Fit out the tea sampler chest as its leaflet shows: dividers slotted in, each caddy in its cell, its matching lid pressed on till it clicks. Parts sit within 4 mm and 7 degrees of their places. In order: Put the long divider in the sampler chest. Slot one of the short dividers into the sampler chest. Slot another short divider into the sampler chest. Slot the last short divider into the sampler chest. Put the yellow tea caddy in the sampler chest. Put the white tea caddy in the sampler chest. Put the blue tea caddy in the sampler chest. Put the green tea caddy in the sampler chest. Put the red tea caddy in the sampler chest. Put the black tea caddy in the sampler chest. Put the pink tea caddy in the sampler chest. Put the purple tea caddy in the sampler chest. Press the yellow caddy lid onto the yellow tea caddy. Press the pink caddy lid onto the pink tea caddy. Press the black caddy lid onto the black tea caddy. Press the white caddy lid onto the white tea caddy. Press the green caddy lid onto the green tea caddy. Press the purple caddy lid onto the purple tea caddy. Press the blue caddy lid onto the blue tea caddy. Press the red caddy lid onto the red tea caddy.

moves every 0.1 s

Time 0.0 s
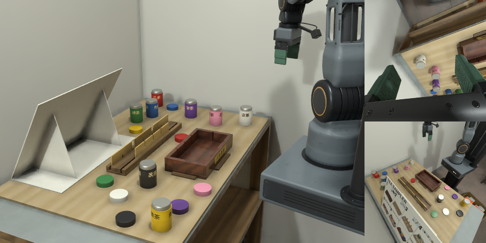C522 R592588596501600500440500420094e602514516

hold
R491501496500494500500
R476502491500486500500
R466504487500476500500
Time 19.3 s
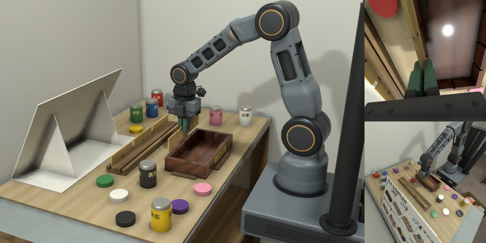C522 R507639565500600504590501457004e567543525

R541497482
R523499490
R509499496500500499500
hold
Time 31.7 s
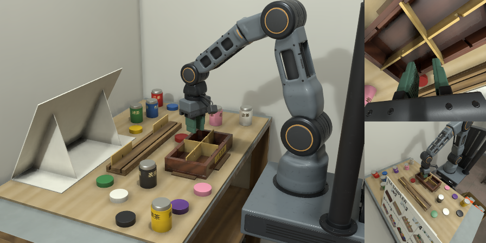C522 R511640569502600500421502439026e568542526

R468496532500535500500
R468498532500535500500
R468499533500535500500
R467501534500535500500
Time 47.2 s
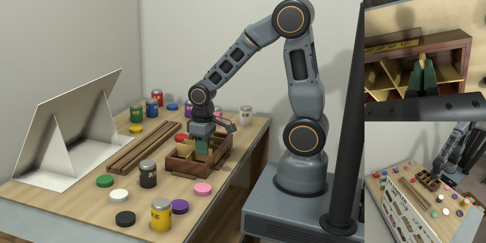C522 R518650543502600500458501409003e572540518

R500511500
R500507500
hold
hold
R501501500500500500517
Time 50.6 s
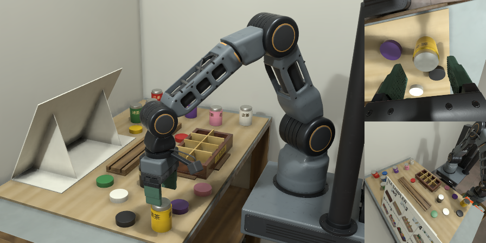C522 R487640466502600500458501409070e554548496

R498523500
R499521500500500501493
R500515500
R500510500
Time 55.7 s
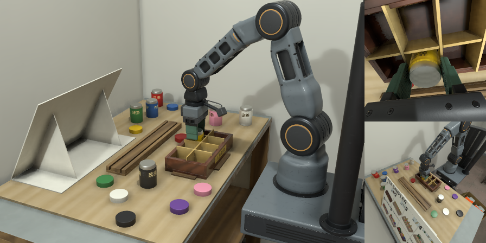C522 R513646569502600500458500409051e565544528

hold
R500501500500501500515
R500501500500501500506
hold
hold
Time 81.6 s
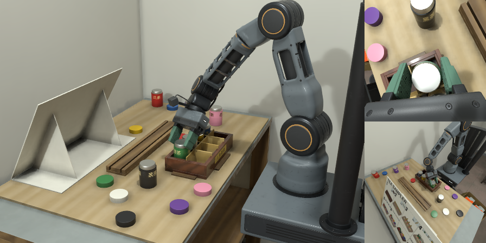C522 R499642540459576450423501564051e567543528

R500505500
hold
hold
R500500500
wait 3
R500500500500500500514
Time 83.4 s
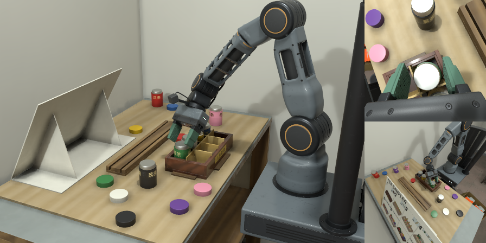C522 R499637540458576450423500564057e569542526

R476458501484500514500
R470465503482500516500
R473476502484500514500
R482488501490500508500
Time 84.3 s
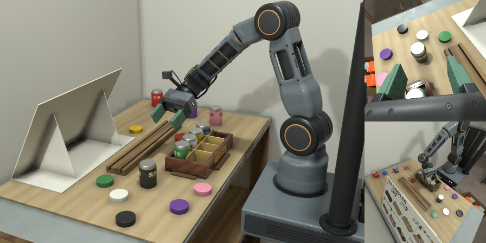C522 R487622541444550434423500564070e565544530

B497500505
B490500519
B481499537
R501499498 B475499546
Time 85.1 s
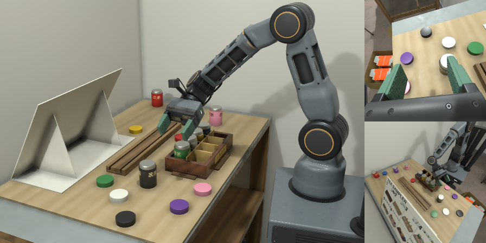C522 R494622519455550426415500552070e573544521

B481500500
B466500500
B454501496
B445501495
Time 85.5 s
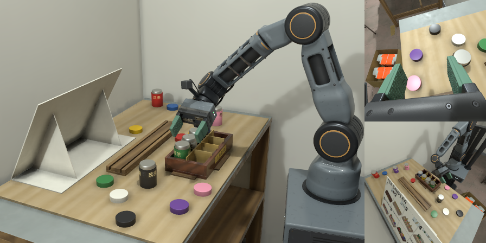C522 R506622515456550426414500551070e585544517

B439501496
B436501497
B436501497
B440501498
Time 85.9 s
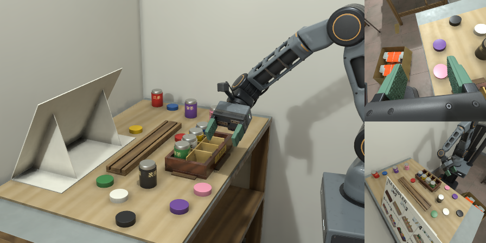C522 R531622508455550426414500552070e610544510

B448501499
B458501500
B470501500
B484501501
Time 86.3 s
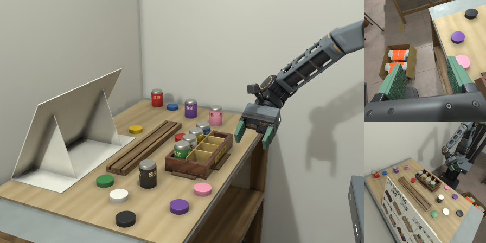C522 R549622503455550426415500552070e627544505

B496501498
B504501490
B509501477
B513501463
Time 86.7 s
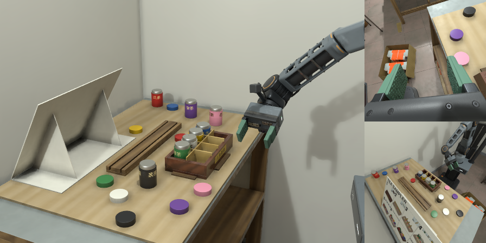C522 R549622507453550428416500554070e628544506

B516500451
R500500501 B519500440
B522500432
R500500501 B524499426
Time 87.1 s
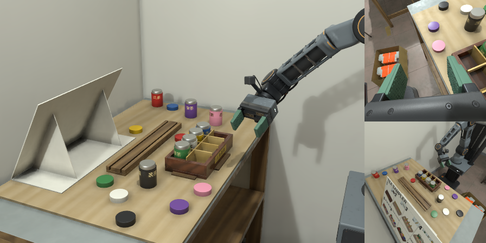C522 R546622528442550436426500567070e624544515

R500500501 B526499419
B527499416
B527499416
B526499416
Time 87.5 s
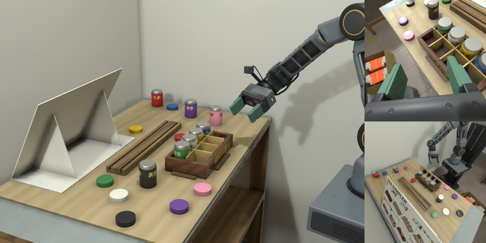C522 R549622559429550450443500582070e622544528

B524499421
B523499427
B520499435
B517499445
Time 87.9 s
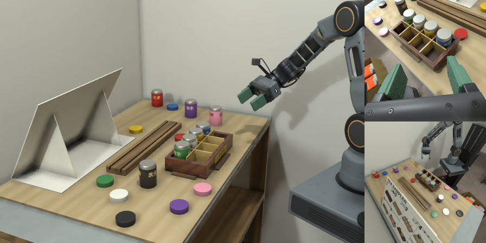C522 R558622585421550466460500592070e623544540

B513499457
R500500499 B510500470
B506500484
R499500499 B503500498
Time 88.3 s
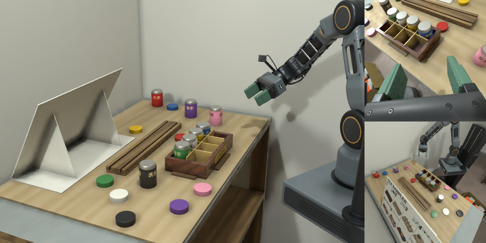C522 R564622596418550474469500595070e624544545

B506500514
B512500530
R498501500 B519501544
B524501554
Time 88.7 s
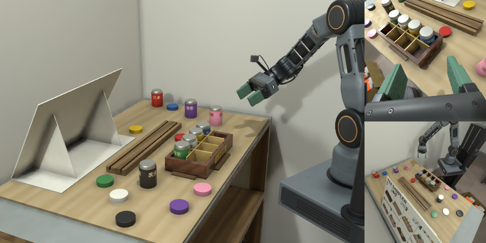C522 R554622593420550468463500593070e619544548

B528502563
B531502569
B534502574
B535502575
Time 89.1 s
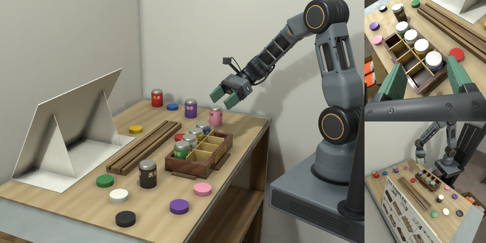C522 R531622584428550452445500583070e603544552

R499500500 B533502575
B531502571
B528502563
B524501552
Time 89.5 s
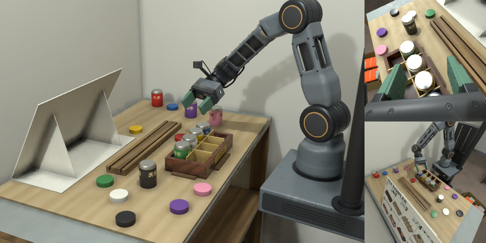C522 R508622570439550439429500570070e585544554

B518501539
R502499501 B512501526
B505500514
hold
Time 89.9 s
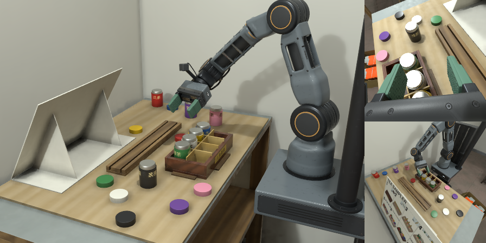C522 R500622564444550434423500564070e578544553

hold
R500488500 B500500500
R501478502501498500500
R510483514505487497500
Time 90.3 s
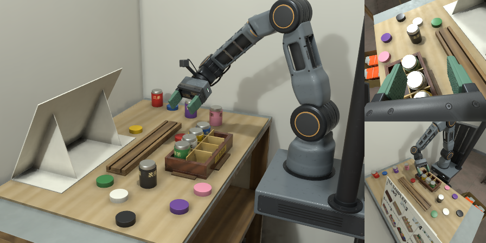C522 R500617564445551434423499564070e580543552

R520497528509475494500
R525505536511469494500
R526506536512467495500
R524506534512466496500
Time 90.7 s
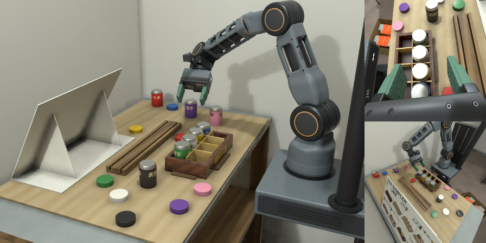C522 R510617577478564426404499529070e575547560

R522506535511465498500
R520505535511465500500
R518505535510465501500
R516505535509464501500
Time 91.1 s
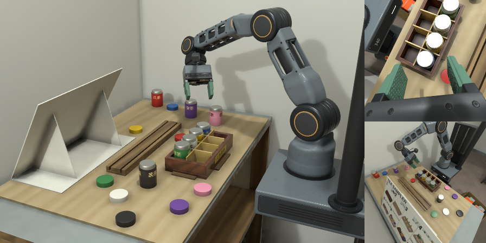C522 R519619591513575435402500480070e568553567

R514506536508464502500
R511506535506464503500
R509505535505464503500
R506505536504463503500
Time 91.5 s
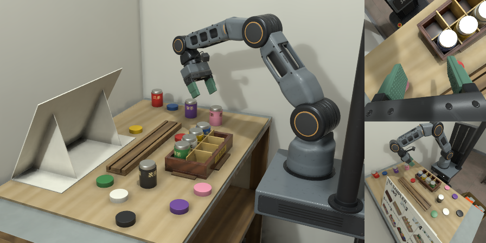C522 R524621606538581456424500435070e563559571

R504505536503463503500
R501505535502463503500
R499505535502463502500
R496505535501463501500
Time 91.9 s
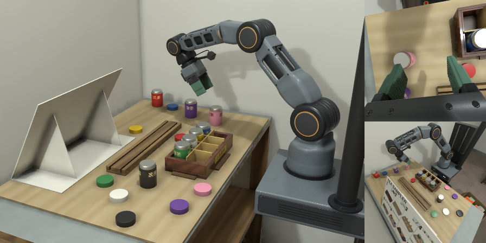C522 R525623621552584482467500406070e559563573

R494505535500463500500
R491505535500463499500
R489505535501463498500
R486505534502463497500
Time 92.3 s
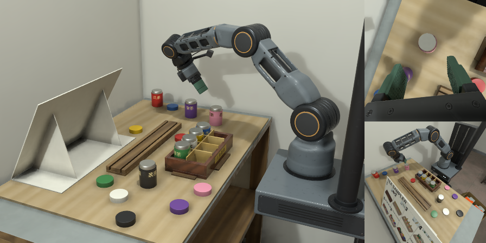C522 R522624635555583510518500402070e556566575

R484504534502464497500
R481504534503464496500
R478505534504463495500
R475505533505463495500
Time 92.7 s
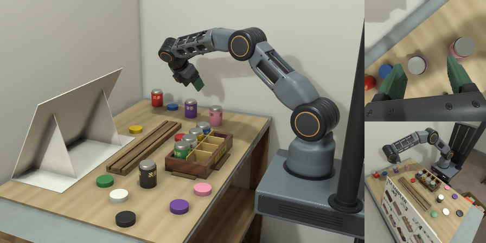C522 R514626650547579539564500423070e553569575

R474505533506464495500
R471505533508464495500
R469505533510464496500
R466505533511465497500
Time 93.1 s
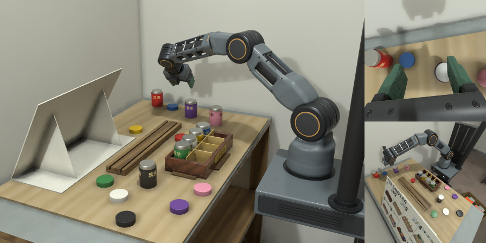C522 R503627663526571566593500464070e552572576

R464506533511465498500
R461506534512465500500
R459507535513465501500
R457508538514467503500
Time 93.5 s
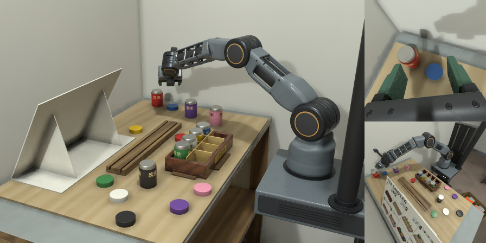C522 R488630678491558581599500512070e551577581

R458510538513470504500
R470509532509479503500
R482506523505488502500
R492503513
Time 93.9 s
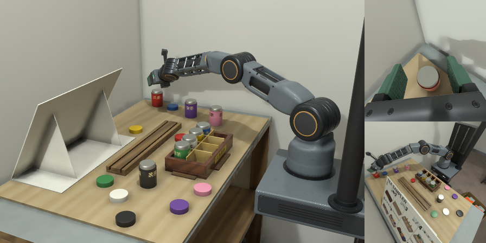C522 R475633691464548580591500541070e549593589

hold
hold
hold
hold
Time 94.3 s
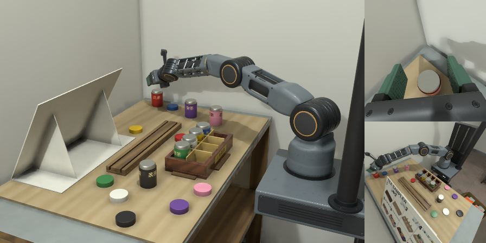C522 R475634692463547580591500542070e549596590

R499500500501500500500
hold
hold
hold
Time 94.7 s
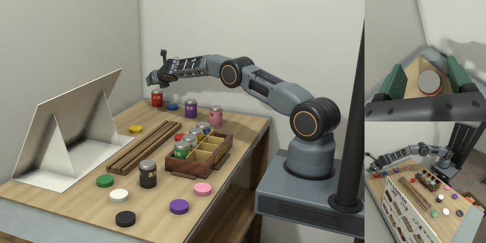C522 R474634692463546581591499542070e549596590

R500509499
R499518499
R499524499
R500521500500500500493
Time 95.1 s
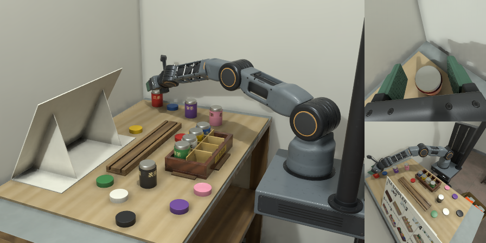C522 R474641692463546581591499542070e549599590

R500517500
R500510501
R500505500
hold
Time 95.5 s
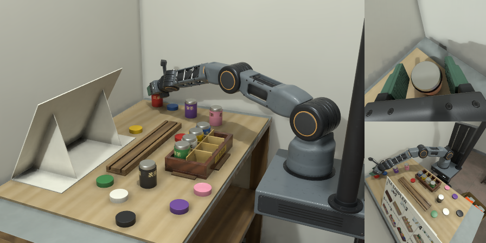C522 R474645692463546581591499542063e548601591

hold
R500499500500500500478
hold
hold
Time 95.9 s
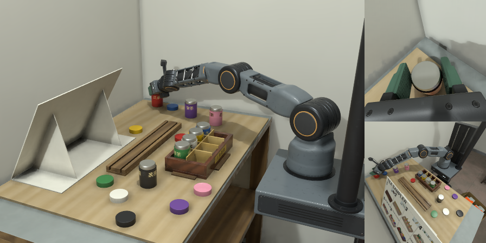C522 R474645692463546581591499542051e548601591

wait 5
R500499500
hold
hold
R500496500
R501490498
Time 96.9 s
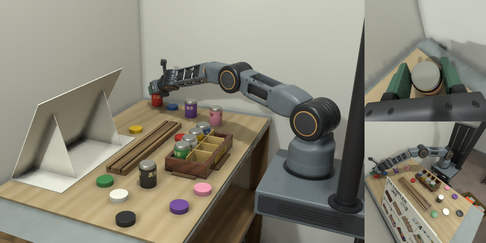C522 R474644692463546581591499542051e548601591

R504481489
R506474477
R509473465
R512478458499500500500
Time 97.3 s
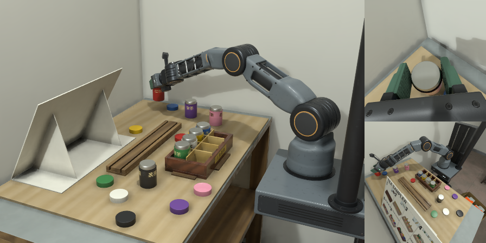C522 R477634681463546581591499542051e551584586

R515482451
R516484445
R516487441500499500500
R516489440
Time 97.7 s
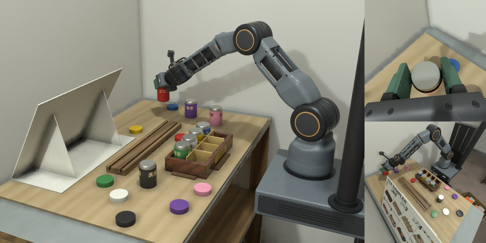C522 R483627658461546580590500544051e557564572

R517491440
R517492439
R517493440
R516493440499500499500
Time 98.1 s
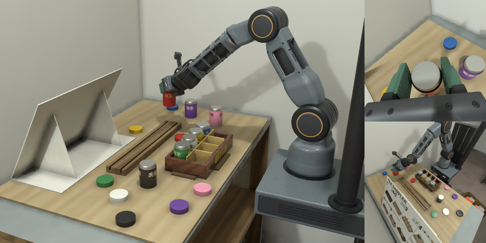C522 R489623633461546580590500544051e565551558

R516494440
R517495440
R517496440500500500500
R517497439500499500500
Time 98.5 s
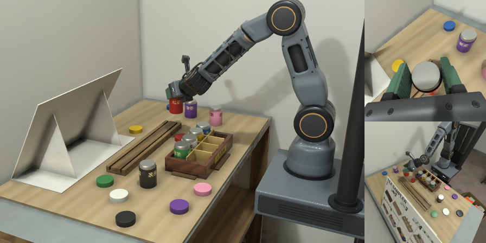C522 R496621608460546580590500544051e575544545

R516497439
R516497440
R516498440
R516499439500500499500
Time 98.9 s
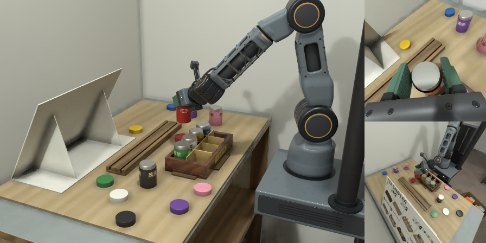C522 R503620582460546579589501545051e585540537

R516498439
R516498439
R517499440500499499500
R516500440
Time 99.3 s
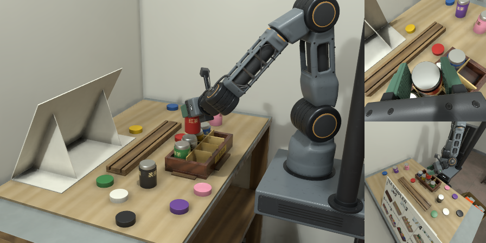C522 R509619557459545579589500546051e591539533

R516500440
R515502443
R510514464
R503525486
